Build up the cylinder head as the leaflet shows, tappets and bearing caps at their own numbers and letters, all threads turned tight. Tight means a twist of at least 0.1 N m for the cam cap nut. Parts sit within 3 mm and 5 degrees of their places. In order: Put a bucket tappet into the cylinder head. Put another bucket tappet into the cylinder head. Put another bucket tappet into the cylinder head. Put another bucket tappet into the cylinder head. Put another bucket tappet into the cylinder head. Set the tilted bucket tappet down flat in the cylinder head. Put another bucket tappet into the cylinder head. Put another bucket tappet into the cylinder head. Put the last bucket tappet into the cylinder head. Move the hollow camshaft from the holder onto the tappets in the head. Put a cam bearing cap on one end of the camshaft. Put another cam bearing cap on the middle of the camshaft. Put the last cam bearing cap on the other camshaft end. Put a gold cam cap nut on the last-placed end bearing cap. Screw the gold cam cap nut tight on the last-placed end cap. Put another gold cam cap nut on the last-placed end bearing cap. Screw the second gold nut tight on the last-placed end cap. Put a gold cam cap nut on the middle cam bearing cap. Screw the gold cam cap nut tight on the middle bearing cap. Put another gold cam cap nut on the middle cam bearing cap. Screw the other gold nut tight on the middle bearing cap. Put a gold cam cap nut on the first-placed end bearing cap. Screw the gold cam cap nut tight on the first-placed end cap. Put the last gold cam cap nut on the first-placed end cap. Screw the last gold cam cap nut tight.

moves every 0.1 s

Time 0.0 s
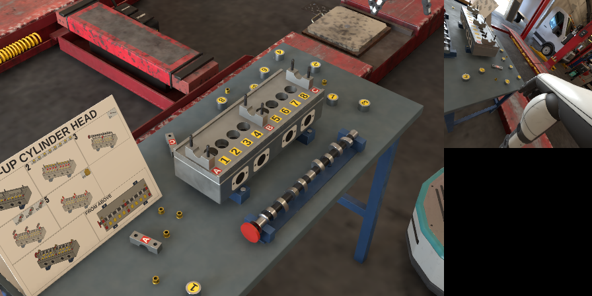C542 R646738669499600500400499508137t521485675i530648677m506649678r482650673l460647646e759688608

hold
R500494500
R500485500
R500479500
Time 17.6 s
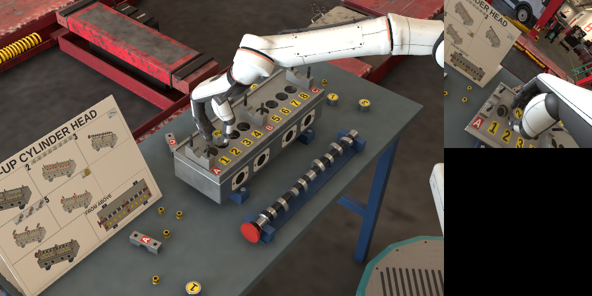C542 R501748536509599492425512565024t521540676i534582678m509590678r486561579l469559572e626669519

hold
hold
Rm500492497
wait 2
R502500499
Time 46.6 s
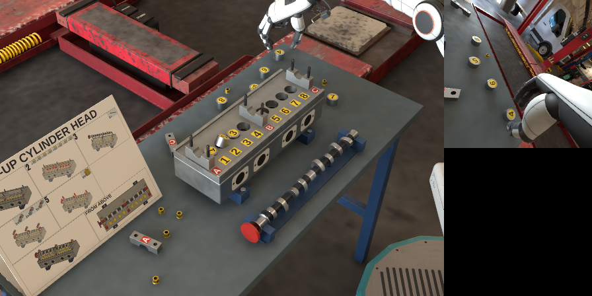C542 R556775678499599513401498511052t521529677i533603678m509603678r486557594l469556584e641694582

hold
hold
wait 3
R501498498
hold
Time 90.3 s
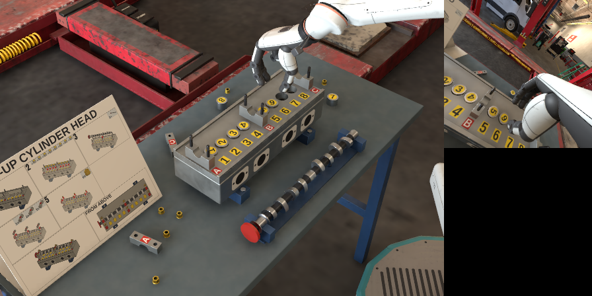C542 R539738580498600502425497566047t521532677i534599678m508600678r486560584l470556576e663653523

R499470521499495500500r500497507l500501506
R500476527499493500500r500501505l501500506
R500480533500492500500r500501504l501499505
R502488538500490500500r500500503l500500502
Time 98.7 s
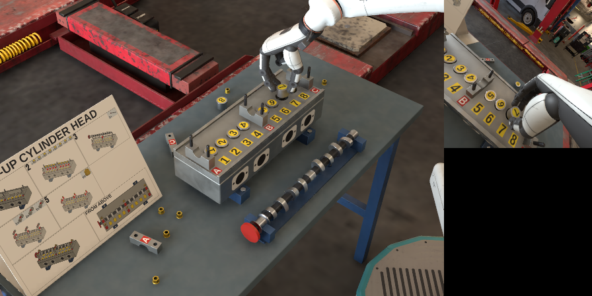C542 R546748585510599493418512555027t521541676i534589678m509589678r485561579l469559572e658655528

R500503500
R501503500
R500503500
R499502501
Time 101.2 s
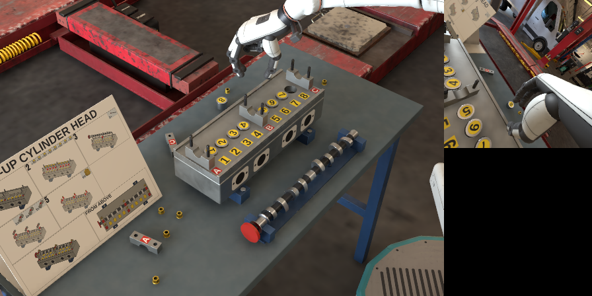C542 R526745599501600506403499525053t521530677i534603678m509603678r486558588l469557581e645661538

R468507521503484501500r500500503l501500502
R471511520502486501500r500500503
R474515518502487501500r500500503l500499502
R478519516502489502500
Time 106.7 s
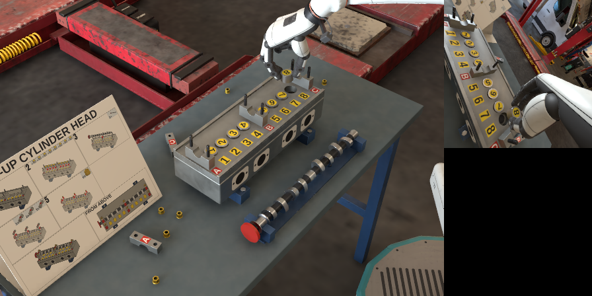C542 R551743593513599511404510525026t521541676i534588678m509590678r486561580l469559572e661654529

R508515496
R503511498
R501504500500500499500
hold
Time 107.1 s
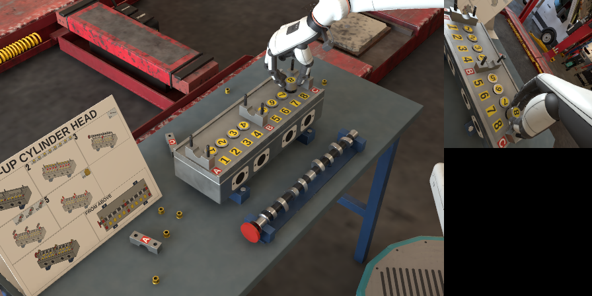C542 R553748592515598510404512527026t521541676i534588678m509590678r486561580l469559572e661654528

R501499500
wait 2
R501500500
R501502500
R501504500
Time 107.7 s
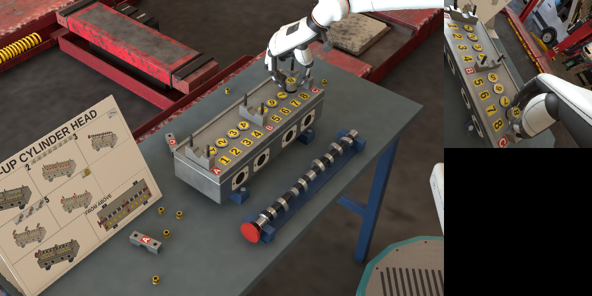C542 R553748593515598510404512527026t521541676i534588678m509590678r486561580l469559572e661654529

R501504500
R501503500
R499502500
R499501500501500501500
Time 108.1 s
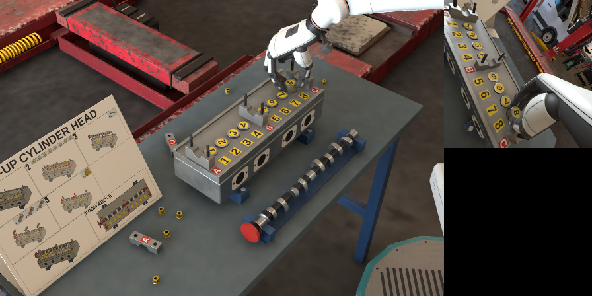C542 R553750593515598510404512527026t521541676i534588678m509590678r486561580l469559572e660654529

R501501499502500504500
R504501498502500508500
R506501499502500510500t502514497i498493498
R505501499502500508500
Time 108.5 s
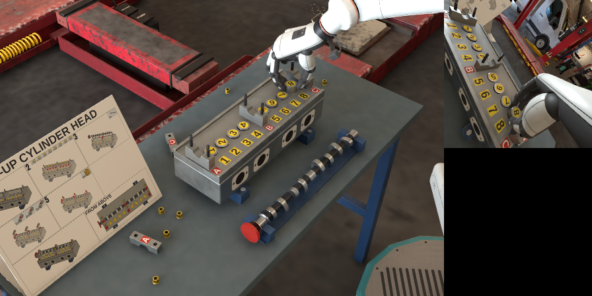C542 R553751593506599513404502527027t521541677i534588678m509590678r486561580l469559572e664653526

R503500499
R501500499500500501500
R501499500
hold
Rt501507498i500496499m500497499
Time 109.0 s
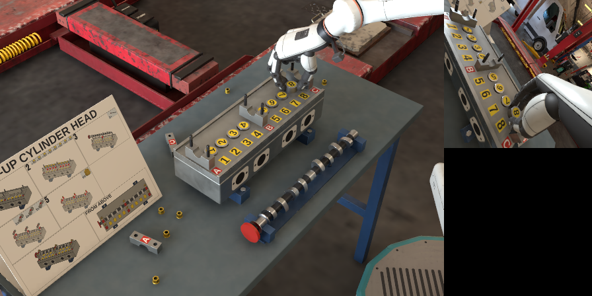C542 R554751592502599514404498527027t522541677i533588678m509590678r486561580l469559572e666653525

Rt500499500i500499500m500499500
R501498499i500501500m500501500
Rt500499500i499502500m500502500
R501494500t500499500i500502500m500502500
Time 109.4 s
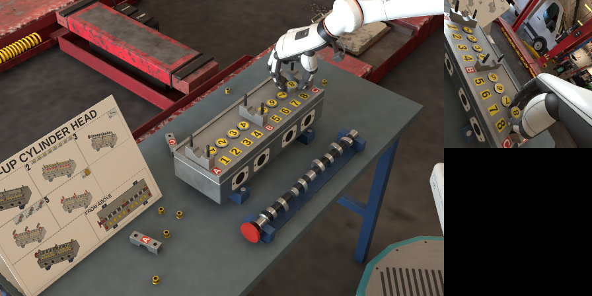C542 R554751592502599513404499527030t522539677i534590678m509591678r486561580l469559572e666653525

R500487500t500498500i500503500m500503500
R500482500t500495500i500507500m500506500r500497504l501498504
R501480500t500496500r500496505l500498505
R501485500t500498500r500498509l501497505
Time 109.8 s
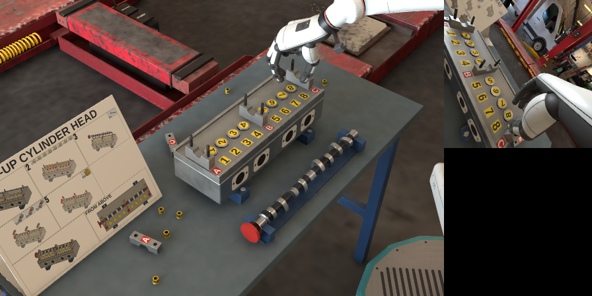C542 R554744592502599514404498527041t522535677i533597678m509597678r486558585l469557576e668652524

R501492500r500499506l501499506
Rr500498504l501499505
Rr500500503l500500505
Rr500500503
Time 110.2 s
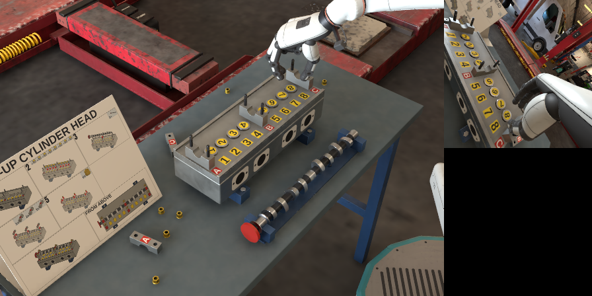C542 R554743592502599514404499527042t522535677i533597678m509598678r486557591l469555583e668652524

hold
Ri500501500r500500502l501500501
Rt500495501i500508502m499495497
Rt499480503i496523503m498476480
Rt500466501i496539500m498467456
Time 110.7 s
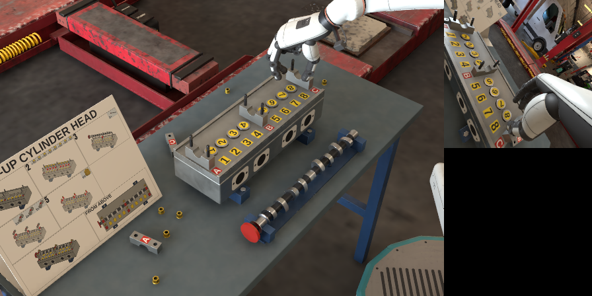C542 R554743592502599513404499527050t521527679i532609681m508587670r486557594l470555585e668652524

Rt501463498i492534497m500475442
Rt501473497i492522496m501491455
Rt500483497i493511497m502498480
Rm501500492
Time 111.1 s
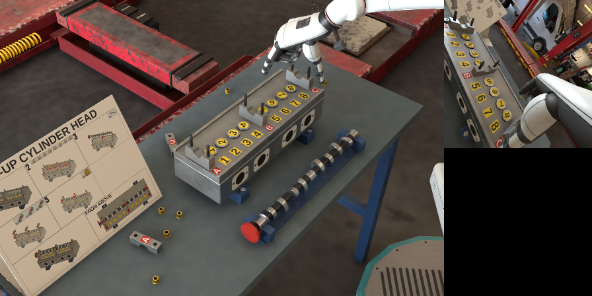C542 R554743592502599513404499527096t522487676i522647677m508562609r486557594l470555585e668652524

hold
R500498499t500504501i500497501
R500493496500501500500t500510501i500492501m500500499
R501487493t500514501i500488501
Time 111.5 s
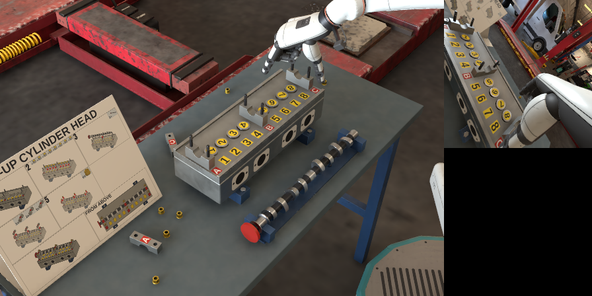C542 R554742592502599513404499527094t522487676i521644678m509562606r486557594l470555585e669652524

R501485489501502499500t500513500i500489500
R501485484501503499500t500512500i500490500
R501488480500504499500t500513500i500490500
R502490476500505499500t500513500i500490500
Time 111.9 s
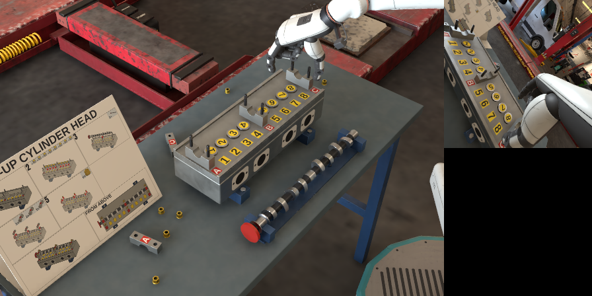C542 R554736585504599514405499532065t522507677i521626678m509562606r486557594l470555585e672652521

R502493471500506499500t500511500i500490500
R502494466500506498500t500510500i500490500
R502496465500506498500t500510500i500489500
R502498464500507498500t500509500i500488500
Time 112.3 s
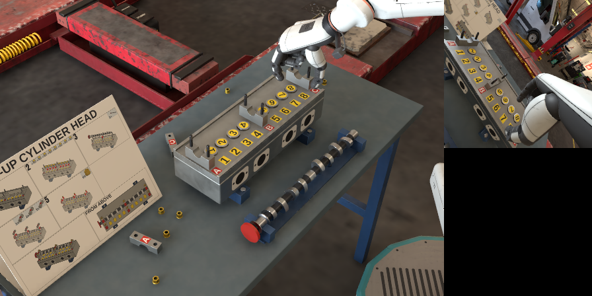C542 R555734574507599514408501539047t522520677i521614678m509562606r486557594l470555585e677651517

R502500464500507498500t500509500i500488500
R501500464500507498500t500509500i500488500
R502501465499507498500t500509500i500493500
R502502465499506498500t500501500i500496499
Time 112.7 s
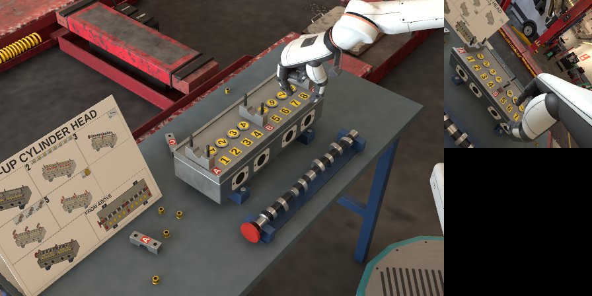C542 R555734556511599513414503550026t522533677i522598679m509562605r486557594l470555585e680651517

R502503467499506498500t500506499i500491498m500500497r500501498l500500498
R502505470499506497500t500499500i500499500m499500500r500501500l501500500
R502507472499505497500t500505499i500496499m500500499r500500499l500500499
R501509472499505498500t499500500i499503500m500500502r500500501l500500501
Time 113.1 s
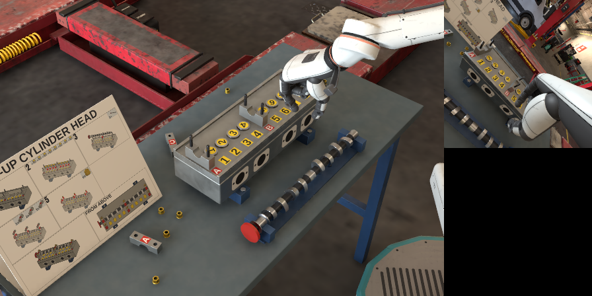C542 R556736543515598512419505558021t522536676i522594678m509561604r486557593l470555584e678651517

R501511473499505499500
R502514475499505499500t500499501
R502518477499504498500
R502521480499504498500
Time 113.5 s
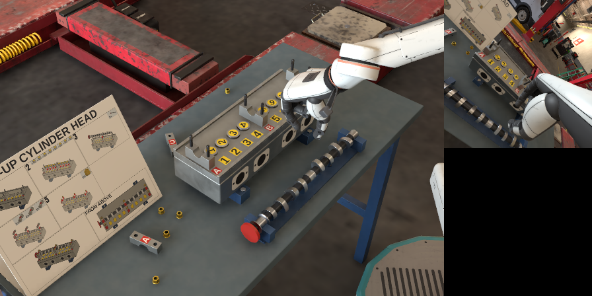C542 R557742531517598510423507564022t521536677i521596677m509562606r486557593l470556585e674651516

R501524483499503499500
R501526486500503499500
R501527489
R501528492499501500500
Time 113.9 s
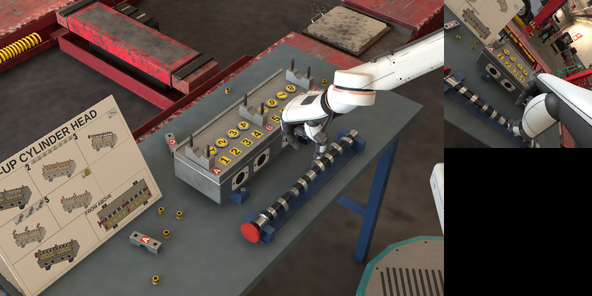C542 R557754525519598509426508567022t521536677i521596677m509562606r486557593l470556585e668652515

R501527496499501500500
R502527497
R501524498
R501521500
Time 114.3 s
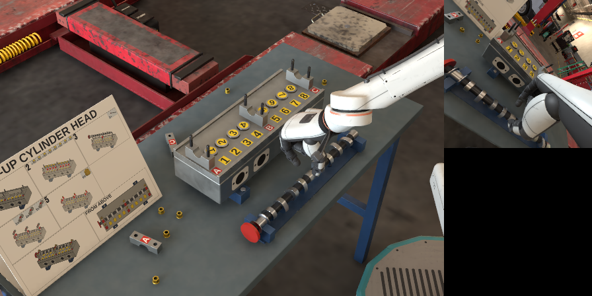C542 R557764523520598509427509568022t521536677i521596677m509562606r486557593l470556585e663653514

R501519500
R501516500
R501509500
R501503501
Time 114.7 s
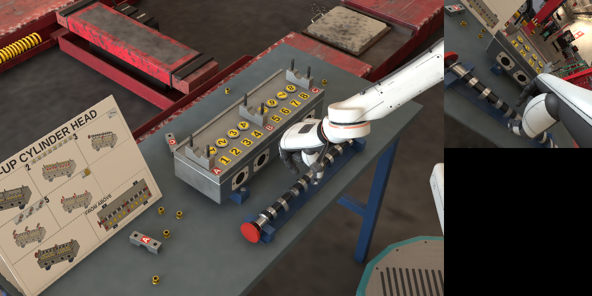C542 R557772523520598508427509568022t521536677i521596677m509562606r486557593l470556585e660654513

hold
hold
hold
R501506502t500502499i500501500
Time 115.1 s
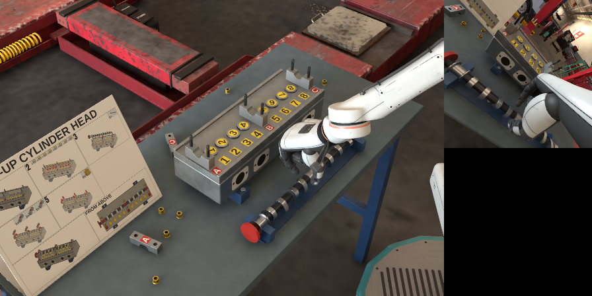C542 R557772523519598508427509568021t521536677i521596677m509562606r486557593l470556585e660654513

R501512503t500506499i500497500m500500499r500500499l500500499
R502514502500501501500t500502500i500500501m500501500r500500501l501500500
R501512501t500502500i500499500r499500500
R501510501t501507498i501493498m500500497r500500497l500500498
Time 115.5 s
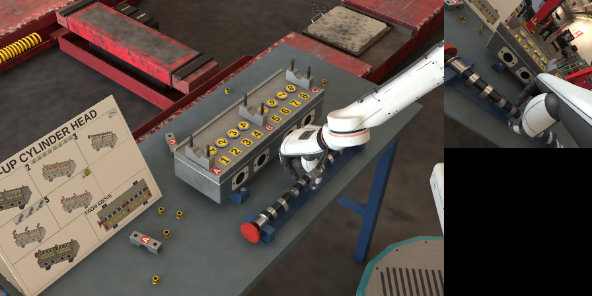C542 R557778524519598508427508568018t521540676i522596678m509562605r486557594l470556585e658654513

R501507501t500499500i500499500m500500501r500500501l500500501
R501503501i499501501m500500501r500500501l500500501
Rt500496501
hold
hold
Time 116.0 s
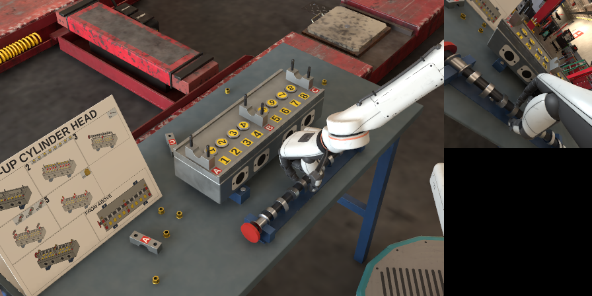C542 R557780524519598508427508568018t521539676i521595678m509562605r486557594l470555585e656654513

R501499500499500500500t500503500i500496500
Rt500505500i500494500
Rt500505500i500494500
Rt500504500i501493500
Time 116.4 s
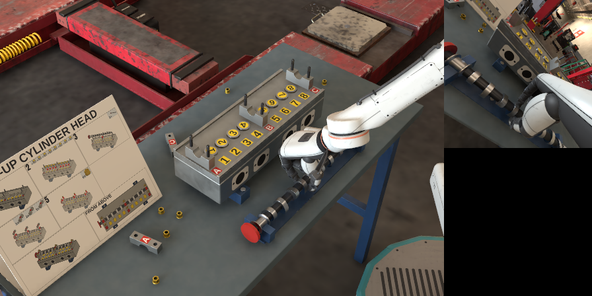C542 R557780524519598508427509568011t521543677i522588679m509562605r486557594l470555585e657654513

Rt500499500i501493500
Rt500498500i501493500
Rt501504499i501495498
Rt501511498i501490496m500500496r500500497l501501497
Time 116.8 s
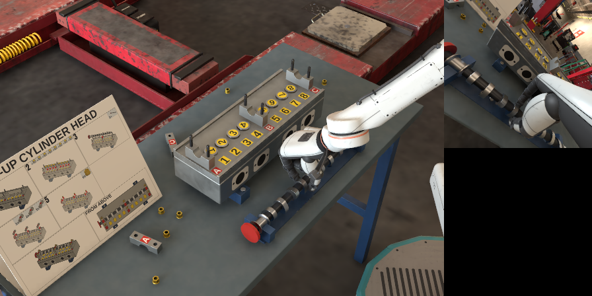C542 R557780524519598508427509568008t521544676i523584678m509562605r486557594l470556585e657654513

Rt502518496i503484494r500500496l501501496
Rt502520494i503479492m500500495r500500496
Rt503516495i503481493m500500495r500500496l501501496
Rt503517494i504480492r500500496
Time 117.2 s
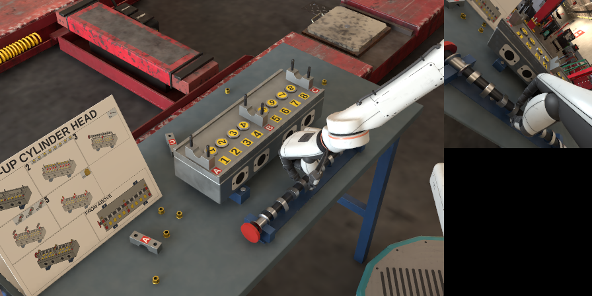C542 R558780524519598508427509568004t521548676i522583678m509563598r486557588l470557579e657654513

Rt503515496i503482494m500500496r500501496l500501497
Rt503517495i503480493m500500496r500501496l500501497
Rt502518494i503479492m500500496r500501496l500501497
Rm500500496r500501496l500501497
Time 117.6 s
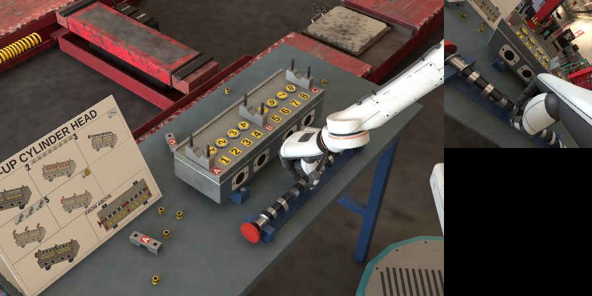C542 R558780524519598508427509568004t521548676i523583678m509563594r486558583l469558576e657654513

Rt503518494m500500496l500501497
Rm500501496r499502498
hold
R500495500
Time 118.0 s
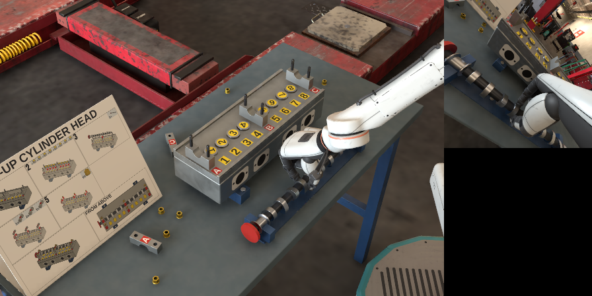C542 R558780524519598508427509568004t521548676i523583678m510564589r486560580l469559573e657654513

R500491500499500501500r500502499l500500499
R501486500498500502500
R501479501497500503500
R501474501497500503500
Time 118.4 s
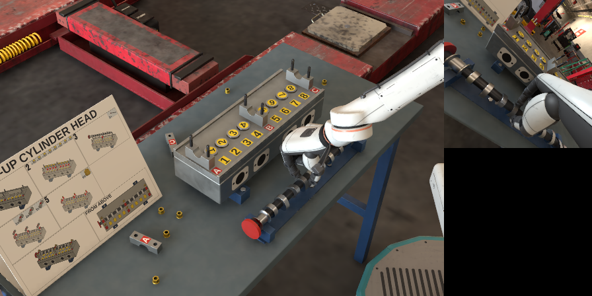C542 R558776524516599505427509568005t521547676i523583678m510564589r486562580l468559572e660654514

R500472501498500502500
R499470500499500501500
R499475500499500501500
R500484500
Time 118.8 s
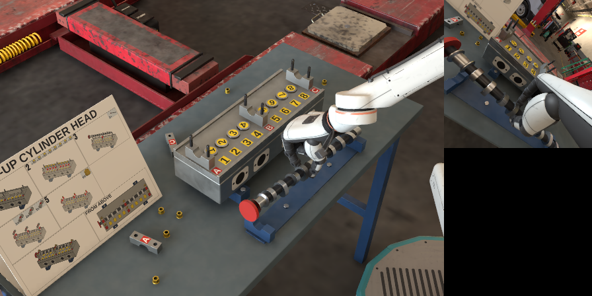C542 R557767524514599503427509568005t522547676i523583678m510564589r486562579l468559572e667652515

hold
hold
hold
R500485501
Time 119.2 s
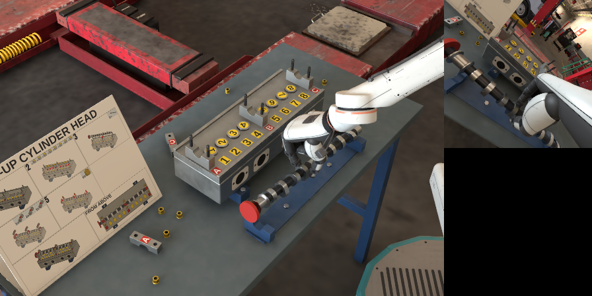C542 R558767524515599503427509568005t522547676i523583678m510564589r486562579l468559572e667652515

R500476501
R500467501
R499463502
R495458504
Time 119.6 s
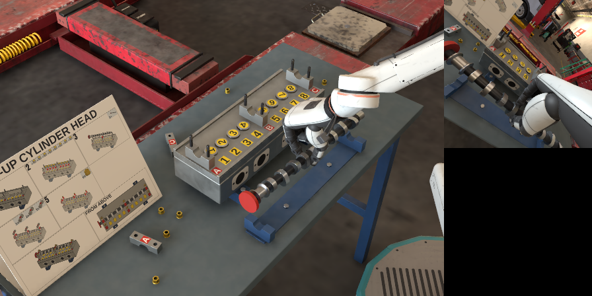C542 R557755524514599503427509568005t522547676i523583678m510564589r486562579l468559572e671652516

R492458507501500499500
R488460511501499499500
R484463514502499499500
R479466519502499499500
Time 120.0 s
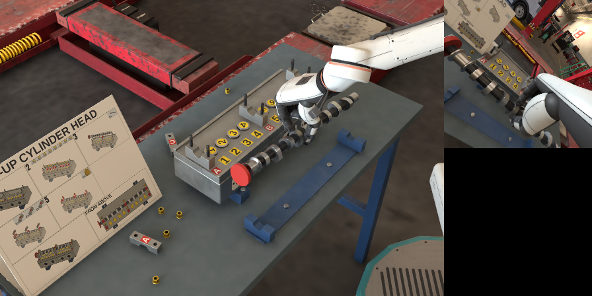C542 R551740529516599505426508567005t522547676i523583678m510564589r486562579l468559572e671652516

R476468522502499498500
R471467526503499498500
R468466528504499499500
R466465528504499499500
